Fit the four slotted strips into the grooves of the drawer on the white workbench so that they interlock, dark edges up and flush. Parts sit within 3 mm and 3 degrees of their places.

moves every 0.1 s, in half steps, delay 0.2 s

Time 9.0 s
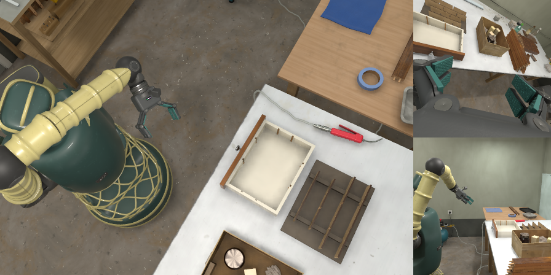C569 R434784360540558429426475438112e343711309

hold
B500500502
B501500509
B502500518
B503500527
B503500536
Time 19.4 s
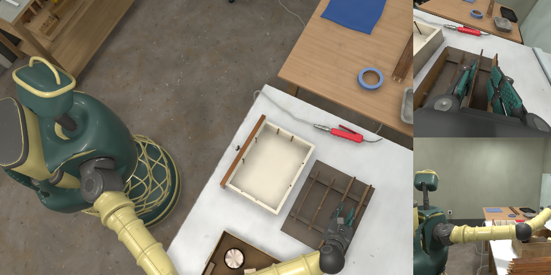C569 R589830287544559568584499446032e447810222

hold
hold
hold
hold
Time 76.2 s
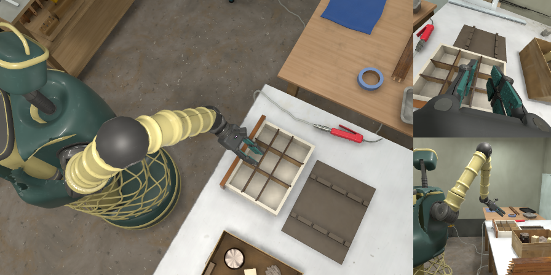C569 R513815341566561456444501417032e435681312

hold
hold
hold
hold
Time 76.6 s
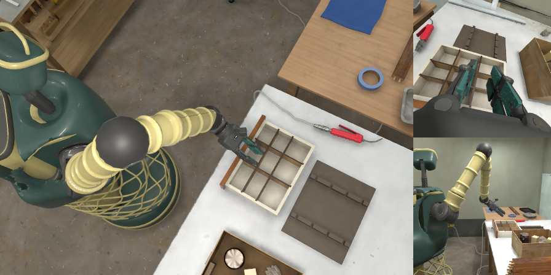C569 R513815341566561456444501417032e435681312

hold
hold
hold
hold
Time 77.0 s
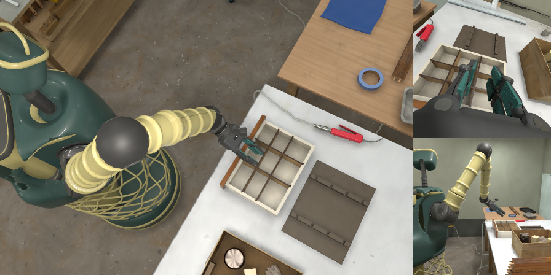C569 R513815341566561456444501417032e435681312

done
